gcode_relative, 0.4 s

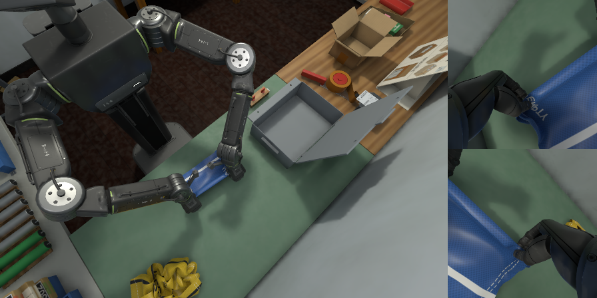R 519 -56 69, -37 2 -93, 93 -6 -37, 1, tips 15 31 104, 17 45 105, 3 45 105, -11 41 102, -23 41 92. L 541 128 70, -36 3 -93, -93 6 36, 0, tips 15 -31 104, 17 -44 105, 3 -43 104, -11 -39 103, -23 -40 92. Base. Camera 690 -35 951, -26 23 -94, 67 74 -1

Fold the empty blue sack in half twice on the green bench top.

T1 G91 G1 X15.5 Y0.5 Z-27.0 A0.0 B-0.6 C0.8 S0.0
T2 G91 G1 X9.9 Y-0.5 Z-26.4 A0.2 B-0.7 C1.2 S0.0
